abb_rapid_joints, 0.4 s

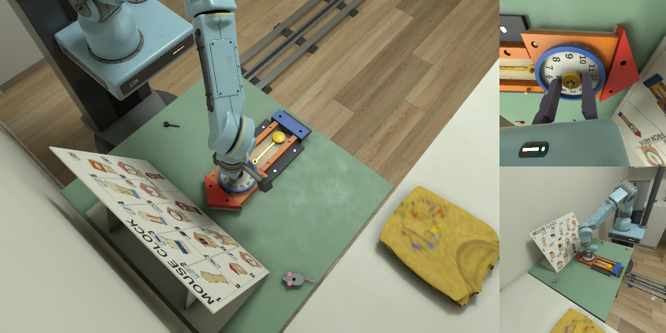R joints -12 54 -37 87 22 61 112, 639 -94 806, 1 0 -100, 26 -97 0, 33. Torso joints 445. Base. Camera 917 -363 1610, -30 35 -89, 74 67 1
MoveAbsJ [-12.3,53.7,-36.7,86.6,21.7,60.9,111.8], vmax, fine, tool0;
g_MoveTo 33.0;
Set_torso [445.0];
Set_base [0.0,0.0,0.0];

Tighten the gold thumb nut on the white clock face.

MoveAbsJ [-5.1,51.3,-22.6,83.8,8.2,57.5,72.0], vmax, fine, tool0;
g_MoveTo 32.4;
Set_base [0.0,0.2,0.0];
